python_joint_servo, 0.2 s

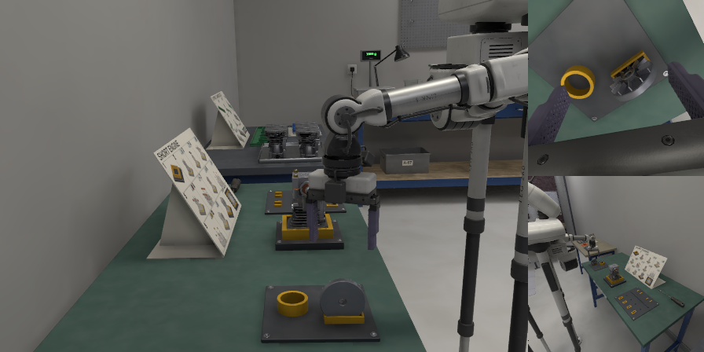R joints -100 106 98 99 75 79 -61, 571 403 966, 0 0 -100, -90 43 0, 100. Torso joints 667. Base. Camera 666 1247 1290, 5 -97 -23, -100 -4 -4
arm.servo_j([-1.738, 1.858, 1.715, 1.725, 1.309, 1.386, -1.069])
arm.gripper.move(0.100)
torso.move(0.667)
base.move(0.000, 0.000, 0.000)

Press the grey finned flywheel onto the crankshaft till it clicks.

arm.servo_j([-1.711, 1.838, 1.775, 1.597, 1.307, 1.364, -1.290])
